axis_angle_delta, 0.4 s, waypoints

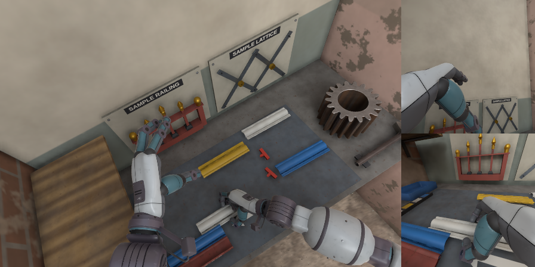R 555 78 8, -10 57 -82, 97 22 4, 30, tips 24 24 135, 24 93 136, 9 56 79. L 613 138 526, 62 -57 -54, -75 -23 -62, 119, tips 21 14 152, 30 -130 154, 6 -130 154. Camera 333 84 1017, 52 -1 -85, -28 -95 -16

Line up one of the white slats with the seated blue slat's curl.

right position: 0.0 0.2 0.9; gripper: 3.3; thumb: -0.1 -0.2 0.4; index: -0.1 0.2 0.4; middle: 0.0 0.0 0.0
left position: 0.0 0.0 0.0; thumb: 0.0 0.0 0.0; index: 0.0 0.0 0.0; middle: 0.0 0.0 0.0
